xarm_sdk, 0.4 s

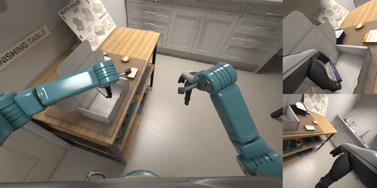R 460 -195 954, 0 0 -100, 100 0 0, 96, tips 15 -12 123, 21 106 124, 4 106 125. L 497 164 920, 0 0 -100, -71 -71 0, 70, tips 15 -5 125, 21 -90 126, 5 -90 125. Base. Camera 123 -2 1408, 58 -1 -81, -2 -100 0
right.set_servo_cartesian([460.3, -194.8, 953.6, -180.0, 0.0, 90.0])
right.set_gripper_position(850)
right.move_thumb(15.0, -12.0, 123.1)
right.move_index(21.2, 105.6, 124.3)
right.move_middle(4.0, 106.3, 125.3)
left.set_servo_cartesian([496.6, 163.8, 920.1, 180.0, 0.1, -44.9])
left.set_gripper_position(617)
left.move_thumb(14.8, -5.2, 124.5)
left.move_index(21.4, -89.8, 125.9)
left.move_middle(4.7, -90.1, 125.3)
base.move(0.0, 0.0, 0.0)

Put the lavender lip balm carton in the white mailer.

right.set_servo_cartesian([460.5, -194.8, 953.1, -180.0, 0.0, 90.0])
left.set_servo_cartesian([497.4, 164.4, 849.6, 179.9, 0.1, -45.0])
left.set_gripper_position(488)
left.move_thumb(16.2, -19.8, 124.5)
left.move_index(21.0, -82.2, 126.1)
left.move_middle(4.9, -83.6, 125.0)
base.move(0.1, 0.0, 0.0)
